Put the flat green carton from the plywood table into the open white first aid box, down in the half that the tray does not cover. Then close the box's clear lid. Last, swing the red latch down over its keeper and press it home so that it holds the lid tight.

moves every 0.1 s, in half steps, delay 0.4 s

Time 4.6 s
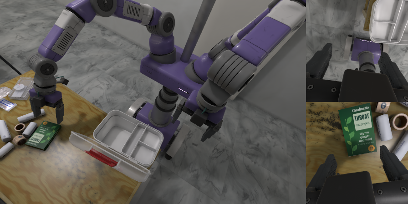C550 R424660339494594467402500520087e466565410 L554606315500600500413500550094e602521366

R499502498
R498514492
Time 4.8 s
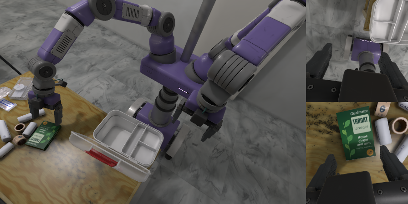C550 R423661339493594467402500520087e466566409 L554606315500600500413500550094e602521366

R498528483
R496538475
R494540472
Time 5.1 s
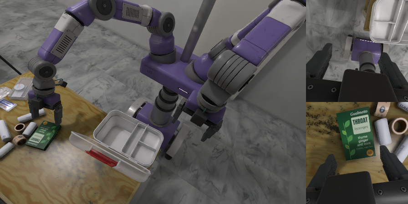C550 R423660339493594467402500520087e466566409 L554606315500600500413500550094e602521366

R495538473
R496534475
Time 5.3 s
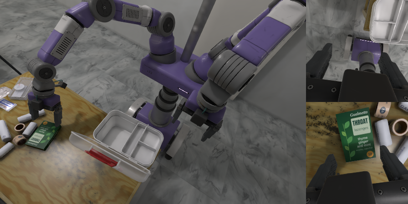C550 R423662338493594467402500520087e466567409 L554606315500600500413500550094e602521366

R496530480
R496524484
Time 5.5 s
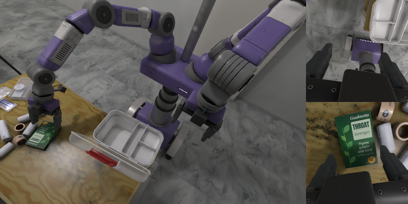C550 R422667335493594467402500520087e466572407 L554606315500600500413500550094e602521366

R498514492
R498504496
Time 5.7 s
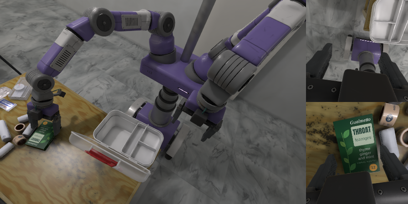C550 R422671332493594467402500520087e466578404 L554606315500600500413500550094e602521366

hold
R500500500500500500485
